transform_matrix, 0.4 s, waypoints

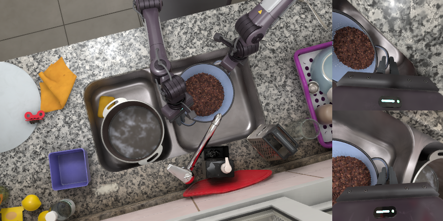R 693 -237 102, 47 3 -88, 43 -88 20, 8. L 529 -16 103, 2 -15 -99, -60 79 -13, 10. Camera 777 -325 1449, -10 3 -99, 25 97 1
right matrix: 0.771 0.427 0.472 0.693 0.472 -0.881 0.026 -0.237 0.427 0.202 -0.881 0.102; gripper: 0.008
left matrix: -0.798 -0.602 0.022 0.529 -0.598 0.788 -0.146 -0.016 0.070 -0.129 -0.989 0.103; gripper: 0.010

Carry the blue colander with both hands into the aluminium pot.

right matrix: 0.708 0.470 0.527 0.692 0.568 -0.822 -0.030 -0.293 0.419 0.321 -0.849 0.225; gripper: 0.000
left matrix: -0.757 -0.603 0.253 0.514 -0.651 0.661 -0.373 -0.083 0.057 -0.447 -0.893 0.227; gripper: 0.000
